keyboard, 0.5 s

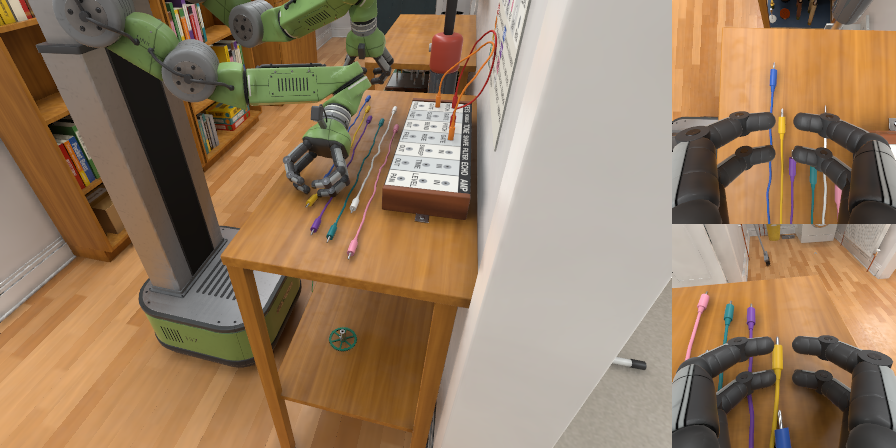R -69 402 617, -33 54 -78, -92 -1 39, 15, tips 19 -16 130, 18 15 130, -18 15 130, -18 -16 131. L 73 333 1046, 11 91 41, 96 1 -28, 15, tips 18 16 131, 18 -16 130, -18 -16 131, -18 16 131. Base. Camera 1183, -3 61 79, 100 4 0

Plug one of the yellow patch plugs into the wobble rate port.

R> a2 f4 w1 L> x1
